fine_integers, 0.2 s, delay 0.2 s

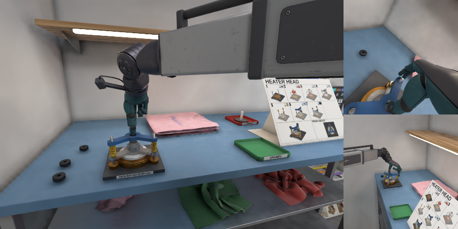R 592 457 109, -1 -1 -100, 100 8 -1, 70, tips 15 3 123, 24 88 123, 6 88 123, -8 29 65, -17 31 57. Base. Camera 72 425 291, 95 -18 -26, -18 -98 2
59167,45658,10851,-21339,-23006,237,6987,1513,305,12277,2424,8796,12303,622,8789,12317,-775,2875,6547,-1727,3115,5662,0,0,0

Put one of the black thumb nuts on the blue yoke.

59120,45666,12626,-21339,-23005,243,7485,1515,227,12157,2422,9178,12219,619,9243,12314,-872,3048,7339,-1742,3219,6954,-5,0,-1
